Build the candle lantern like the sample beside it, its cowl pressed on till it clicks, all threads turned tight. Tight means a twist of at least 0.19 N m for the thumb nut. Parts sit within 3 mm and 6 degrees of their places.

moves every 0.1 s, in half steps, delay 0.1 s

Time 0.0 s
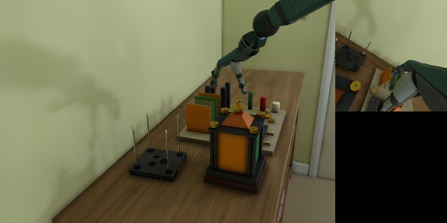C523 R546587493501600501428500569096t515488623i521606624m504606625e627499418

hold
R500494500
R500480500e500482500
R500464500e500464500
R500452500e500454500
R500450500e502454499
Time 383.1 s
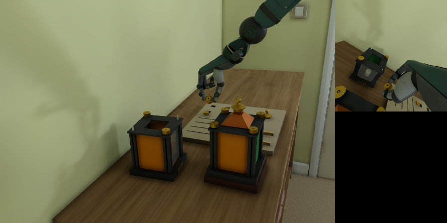C523 R531591479495600493414500551010t515530624i516565626m507545564e621481444

R545514539526472488500m500500501
R546514538526472488500
R546516538524474489500
R549516538526476491500
R550516540528476491500
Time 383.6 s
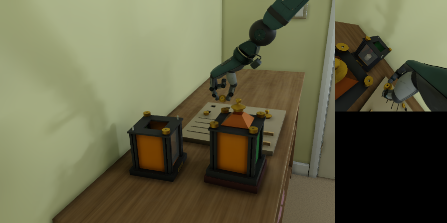C523 R543595490504599516404500529010t515530624i516565626m507545564e624480446

R553516540530476493500
R554518542531476494500
R556520543532480493500
R560520545534482495500
R562522548535484496500
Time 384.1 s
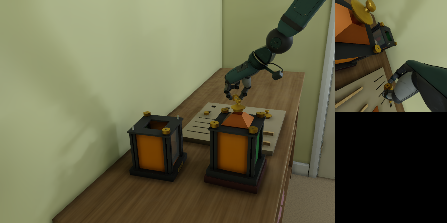C523 R557599502504590544400500509010t515530624i516565626m507545564e628480449

R565522549536488498500
R565522549536492498500
R566524550536494498500
R564524551536496498500
R564524551537500499500
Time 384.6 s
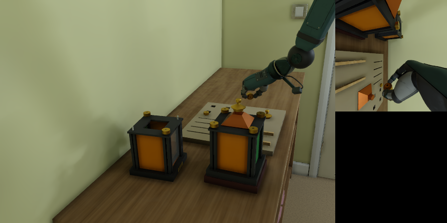C523 R573604515500571571400500501010t515530624i516565626m507545564e627483457

R564524551537502499500
R563526553537504499500t501506498i500493498
R560532550536506498500t501508498i500492498m500500499
R556542548533508497500t501509497i501491497
R548556539527508499500t501510497i501489497
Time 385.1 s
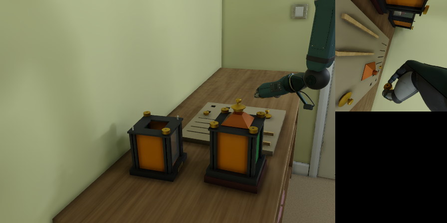C523 R588612529504545589400500504009t515530624i515564625m507545564e621496475

R537568529522506499500t501511497i502488497
R525576519514504499500t501512497m500500499
R516578511509502498500t501508499i502492498
R509568506504502499500t501504499i501495498
R504552502m500500501
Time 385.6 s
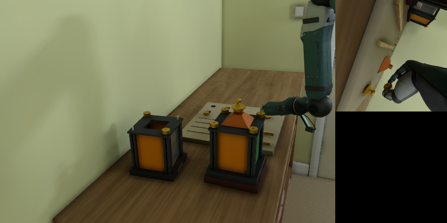C523 R595630534507534594400500508010t516530624i516564625m507545563e615520491

R500530500t500505499
Ri500495499m500500502
hold
hold
hold
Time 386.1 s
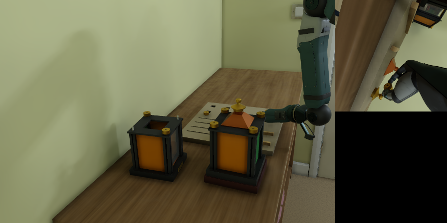C523 R595634534507534594400500508010t516530624i515565625m507545565e614524493

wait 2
R500502500
R500506500
R500510500
R500512500
R500512500
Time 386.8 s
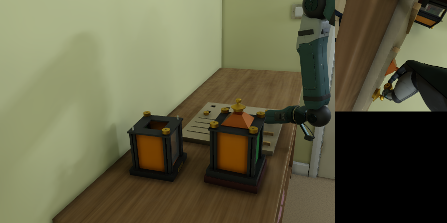C523 R595636534507534594400500508010t516530624i515565625m507545565e613526493

R500512500
R500512500
R500512500
R500510500
R500506500
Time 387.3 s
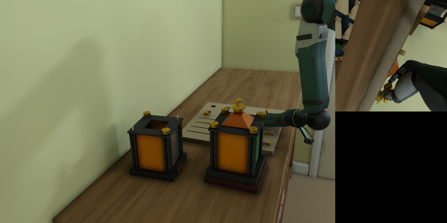C523 R595639534507534594400500508010t516530624i515565625m507545565e613529494

R499504498
R499504496
hold
R499502496500500500500
R499502496
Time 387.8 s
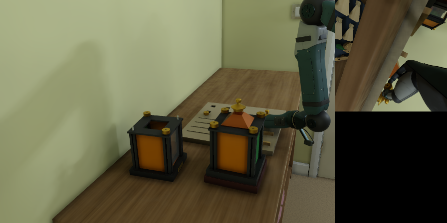C523 R594640533507534594400500508010t515530624i515565625m507545565e612530495

R501502494
R500502497500500500500
hold
hold
hold
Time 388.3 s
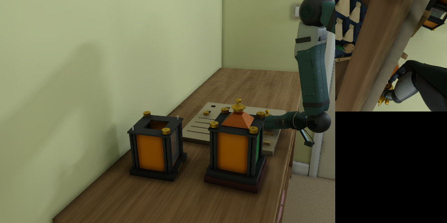C523 R594640533507534594400500507010t515530624i515565625m507545565e612531495

hold
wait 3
Rt500503499i501496499
Rt500501500i500499500
Rt500498500i500502500
Rt500496500i500504500
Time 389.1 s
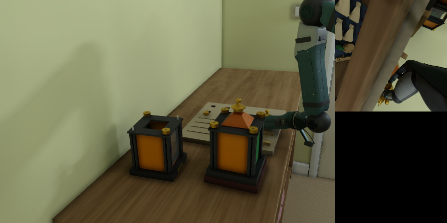C523 R594640533507534594400500507011t515530624i515566625m507545565e612531495

Rt500491500i500508500m500500501
Rt500489500i500509500m500498504
Rt501492500i500506500m499500506
Rm499500506
Rm499500505
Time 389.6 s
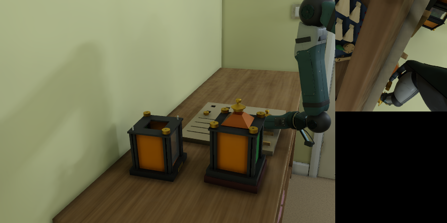C523 R594640533507534594400500507026t515519624i515575625m506544569e612531495

Rm500499504
Rm500500502
Rm500500501
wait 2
R500472500497500500500
R500446500493502500500
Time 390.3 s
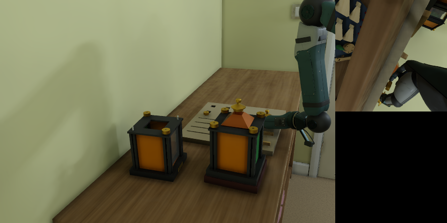C523 R594640533507534594400500507026t515518624i515576625m506543574e612528494

R501448502481504502500
R500466503470508503500
R498480504464512505500
R500488503464514505500
R500490503464514505500
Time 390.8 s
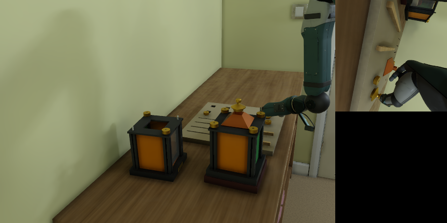C523 R594631533511555583401500514026t515518624i515576625m506543574e618509486

R498492504465516507500
R496492505466518508500
R498492504466520508500
R498492504469520509500
R498494504470522510500
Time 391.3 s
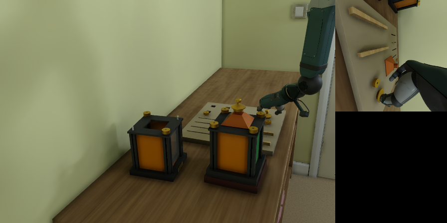C523 R594629533518578560404500530026t515518624i515576625m506543574e624499480

R499494506473524511500
R499494506474526512500
R499496506475526514500
R498496504477526513500
R500496503478528514500
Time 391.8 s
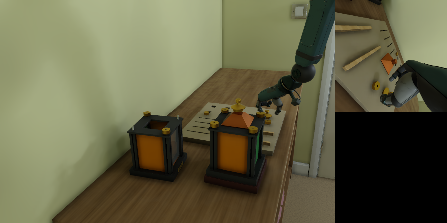C523 R594629533520592535414500550026t515518624i515576625m506543574e626496478

R501496504479530516500
R501496504481530515500
R501496504482530516500
R502496503485530517500
R502496503485530517500
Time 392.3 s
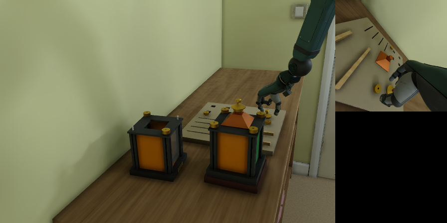C523 R594628533513598513431500572026t515518624i515576625m506543574e628495478

R502498503487530515500
R502502503488528517500
R503514500493522513500
R503524500496514508500
R501518502498506504500
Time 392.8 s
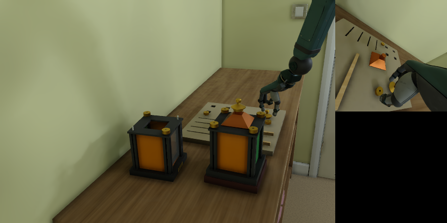C523 R594630533501600501449500586026t515518624i515576625m506543574e628496480

R500508500
hold
hold
hold
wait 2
R499516498
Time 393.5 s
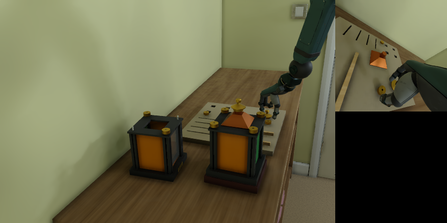C523 R594631534500600500451500587026t515518624i515576625m506543574e628497481

R500532497
R500536497
R499528498
R499516498
hold
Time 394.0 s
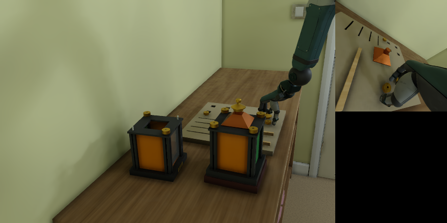C523 R594638533500600500451500587026t515518624i515576625m506543574e625502485

hold
Rt500506500i500494500
Rt500512500i500488500
Rt500512500i500488500
Rt500511500i501489500
Rt500502499i500496499
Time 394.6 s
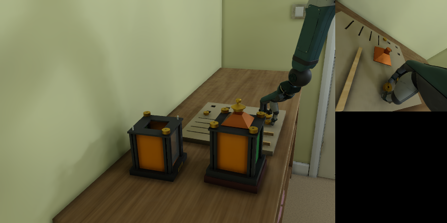C523 R594638533500600500451500587011t515528624i515565626m506543574e625502485

Rt500507498i501491497m500500498
Rt501513496i502485495m500500497
Rt501516495i502485495
Rt501517495i502485495m500500497
Rt501517495m500500497
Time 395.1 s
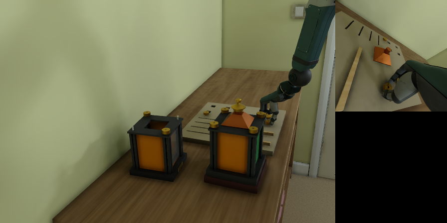C523 R594638533500600500451500587009t516529624i515562625m506544571e625502485

Ri503485495m500500497
Rm500500497
hold
Rt501513497i501488497m500500498
Rt500504499i500496499m500500501
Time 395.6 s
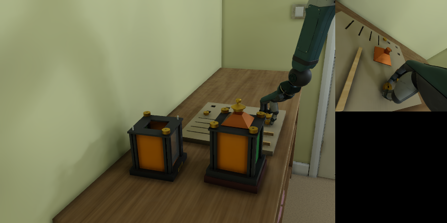C523 R594638533500600500451500587009t516529624i516562625m506544567e625502485

Rt500499500i500501500
Rt500496500i500503500
Rt500496500i500504500
hold
Rm500500502
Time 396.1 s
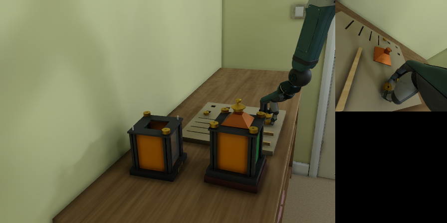C523 R594638533500600500451500587014t515526624i516567626m506544568e625502485

Rt500499500i500502500
Rm500500502
R500502500m500500502
Ri499501500m500500502
R500502500m500500502
Rt500505500i500495500m500500503
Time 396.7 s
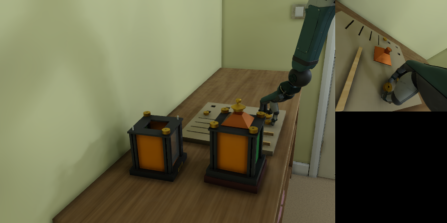C523 R594639533500600500451500587017t515525624i515570626m506543572e625503485

hold
Ri500494500
Rt500504500i500494500
Rt500502499i500497499
Rt500508498i501491497m500500498
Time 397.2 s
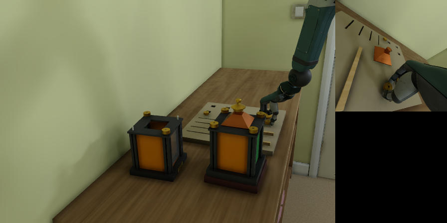C523 R594639533500600500451500587010t515529625i515564626m506543574e625503485

Rt501515496i502486495m500500497
Rt501517495i502484495
Rt501517495m500500497
Ri503484495m500500497
Rm500500497
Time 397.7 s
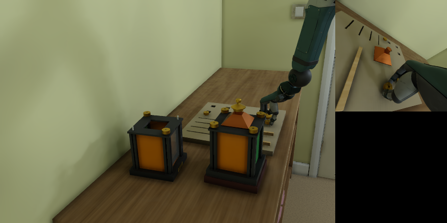C523 R594639533500600500451500587008t515530624i515563625m506544570e625503485

Rm500500497
hold
R500498500m500500497
R500488500
R498476497m500500497
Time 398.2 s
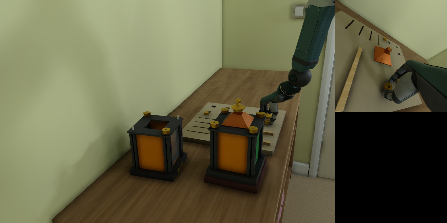C523 R594638533500600500451500587008t515530624i516563625m506544566e626502485

R482464489500496500500
R459458479500490500500
R432460467500482500500m500501498
R416462456500478500500
R407462450500476500500
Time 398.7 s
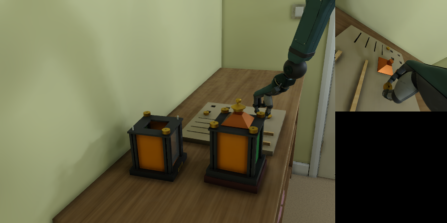C523 R582628527500600500441500581009t515530624i516563625m507545563e623495476

R404462450500476500500
R403462448500476500500
R403462448500478500500
R403462448498478501500
R404462447500480500500
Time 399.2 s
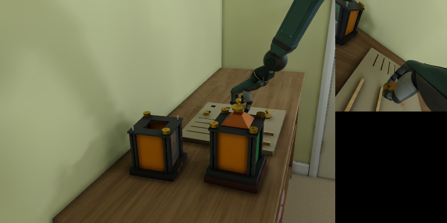C523 R557618514500600500425500567009t515530624i516563625m507545562e617492465

R406462449500480500500
R406462449500480500500
R404462447500480500500
R404462447500482500500
R406462449500482500500
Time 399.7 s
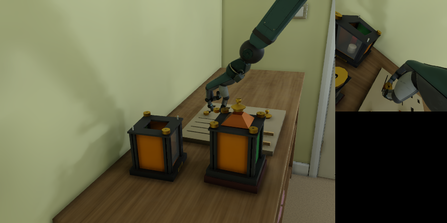C523 R533608501501600500414501552009t515530624i516563625m507545562e611492457

R406462449501484502500
R406462449500484503500
R407462448500484500500
R407462448500484500500t503516495
R406462449500486500500
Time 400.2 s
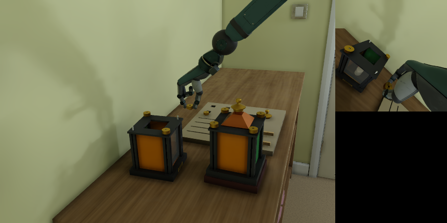C523 R509598488501600501408501538009t515530624i516563625m507545562e603495451

R406462449500486503500
R408462449501486502500
R408462449500488500500
R407464450500488500500
R406472449501488502500
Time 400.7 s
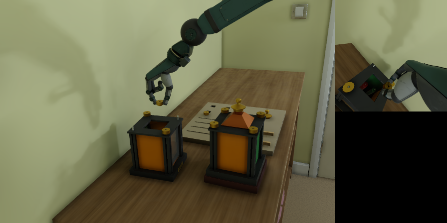C523 R484588475501600501404501527009t517530624i516563625m507545562e592506447

R408486449500490503500
R426520459500492503500
R448552472501494502500t500516495
R472560486
R488550494
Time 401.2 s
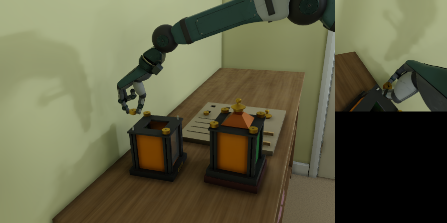C523 R468595466501600501402501520008t516530624i516563625m507545562e581524445

R498528497
hold
hold
R500498500500500500500
hold
hold
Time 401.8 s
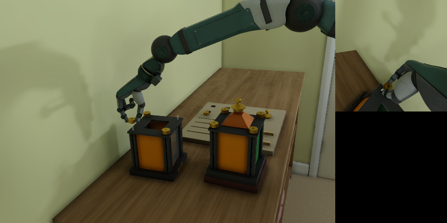C523 R467599466500600501402500520008t516530624i516563625m507545562e580525445

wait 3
R500502500
R500506500500502503500
R500510500
R501510502500502503500
R501510502
R500510500
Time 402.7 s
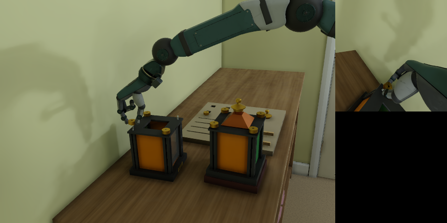C523 R467601466499600501402498521008t516530624i516563625m507545562e580525445

R500510500
R500510500
R500510500
R500510500
R500506500
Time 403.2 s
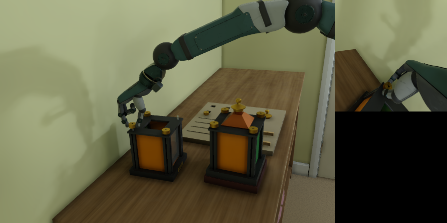C523 R467604466499600501402498521008t516530624i516563625m507545562e580526445

R500502500
R500500500
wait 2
Rt501508498i501492498m500500501
Rt500496500i500504500m500500502
Rt498495500i501505500m500500503
Rt493497500i506503500
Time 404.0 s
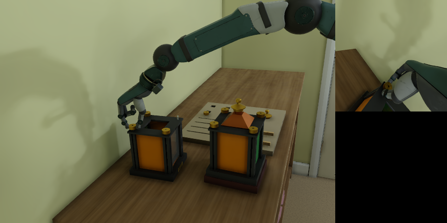C523 R467604466498600501402498521013t516528624i516566625m506545564e580527445

Rt488502500i511498500m500500503
Rt486506500i513494500
Rt490508500i509493500
Rt499510500i502491499m500500501
Rt509514498i495486496
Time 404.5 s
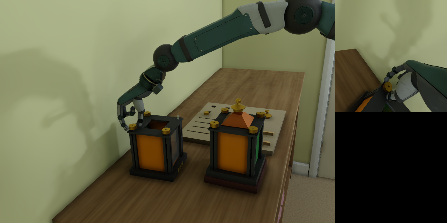C523 R467604466498600501402498521004t501534624i530560626m506545567e580527445

Rt513516497i492484495m500499501
Rt514510498i493488496
Rm500500501
Rt514510497i494488495
Rt514512496i494487494
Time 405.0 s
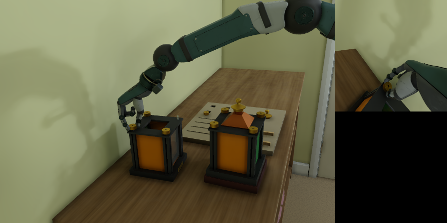C523 R467604466498600501402498521002t506534625i527558626m506544568e580527445

Rt513514495i493487494
Rt513515495
Rt513516494i495485494
Ri497484494
Rm500500501
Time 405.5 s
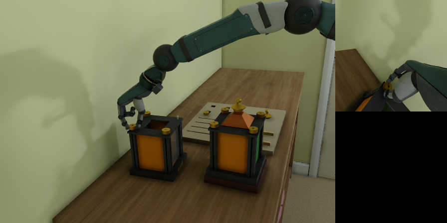C523 R467604466498600501402498521008t513530624i519562626m506544568e580527445

Rt505499500i496502500
Rt504497500i497505500
Rt502496499
Rt496497499i503503499
Rt489500500i510500500
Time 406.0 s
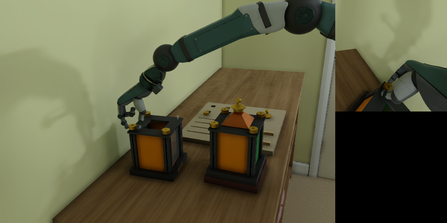C523 R467604466498600501402498521014t517526624i516567626m506544569e580527445

Rt485505500i514496500
Rt487507500i513493500
Rt495509500i506491499
Rt505513499i497488497
Rt511516498i491484495
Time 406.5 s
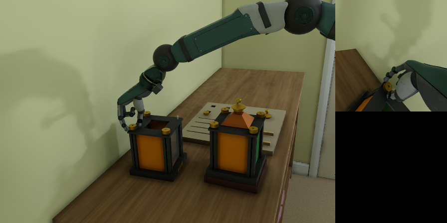C523 R467604466499600501402498521001t503535624i530558625m506544569e580527445

Rt514511499
Rt514510498i494488496
Rt514511497i495488495
Rt513512496i494488494
Rt513513495i493487494
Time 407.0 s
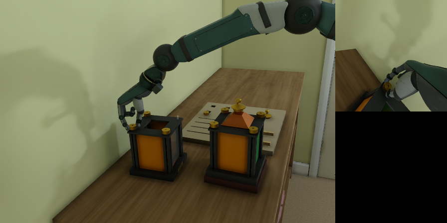C523 R467604466498600501402498521004t507533625i526559626m506544569e580527445

Rt513515495i493486494
Rt513516494
Ri496484494
hold
Rt505500500i496501500
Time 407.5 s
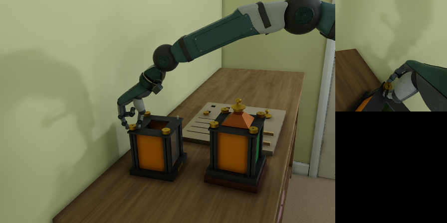C523 R467604466498600501402498521009t515530625i517562626m506544569e580527445

Rt503498500i498503500
Rt502496499i499505499
Rt499497499i502503499
Rt492499500i507501500
Rt486503500i513497500
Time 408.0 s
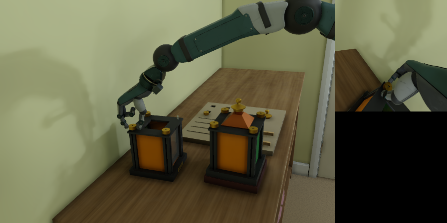C523 R467604466499600501402498521015t515526624i518567625m506544569e580527445

Rt485507500i514494500
Rt491508500i509492500
Rt501511499i500489498
Rt509515498i493485496
Rt512516497i491484495
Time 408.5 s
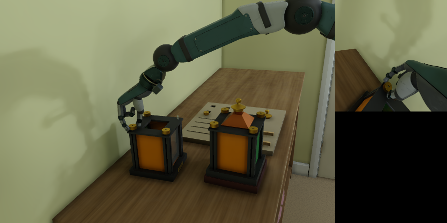C523 R467604466499600501402498521001t503535624i529558625m506544569e580527445

Rt514511498i493488496
hold
Rt514512497i494488495
Rt514513496i494487494
Rt514514495i494486494
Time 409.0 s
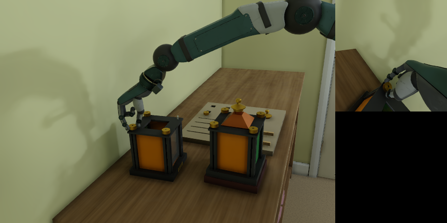C523 R467604466498600501402498521005t507532625i525560626m506544569e580527445

Rt513516494i494485493
Rt513517494
hold
Ri500483494
Rt504499499i498501500
